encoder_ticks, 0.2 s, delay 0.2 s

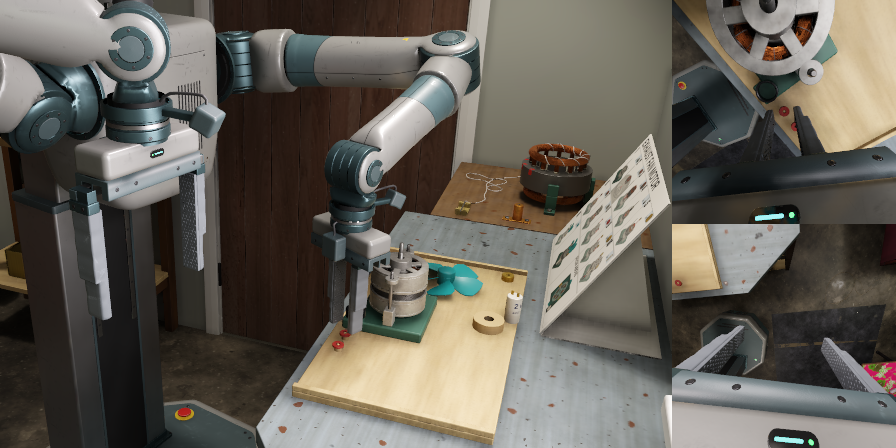R joints -25 123 31 123 -63 77 -135, 457 -376 263, 0 0 -100, 0 -100 0, 128. L joints 97 15 -109 112 -90 71 -9, 493 -3 47, -1 0 -100, 97 -26 -1, 32. Torso joints 648. Base. Camera 994 -867 635, -48 79 -39, 84 53 4
1769,3448,2405,3442,1330,2919,515,128,3152,2217,806,3320,1026,2860,1944,32,648,0,0,2048

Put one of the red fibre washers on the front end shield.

1768,3449,2405,3442,1330,2919,515,128,3137,2216,797,3315,1009,2852,1945,32,648,0,0,2048
